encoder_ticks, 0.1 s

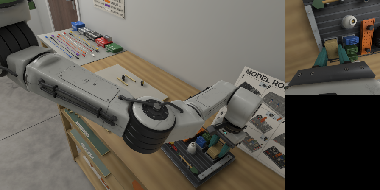R joints 70 74 -94 72 82 -84 11, 800 -382 56, -6 10 -99, 15 98 9, 35. Torso joints 470. Base. Camera 269 -532 649, 55 58 -60, 74 -67 3
2848,2890,975,2869,2978,1089,2177,35,470,0,0,2048

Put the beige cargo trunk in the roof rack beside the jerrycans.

2862,2887,965,2902,2949,1105,2200,30,470,0,0,2048
